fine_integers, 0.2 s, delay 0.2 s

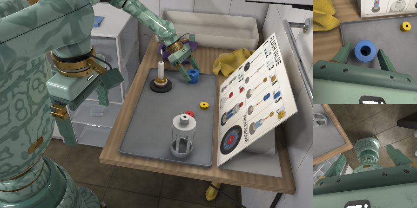R 409 -45 1123, 0 0 -100, 0 -100 0, 110. L 465 593 838, 66 -13 -74, -20 -98 0, 71. Base. Camera 683 -359 1503, -28 70 -65, 93 38 0
40921,-4475,112309,31412,16,-21,11000,46455,59260,83809,28569,-2877,10972,7125,0,0,0

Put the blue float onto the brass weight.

40893,-4498,112326,31415,13,-12,11000,46404,59245,83167,28559,-2873,10998,2093,0,1,2
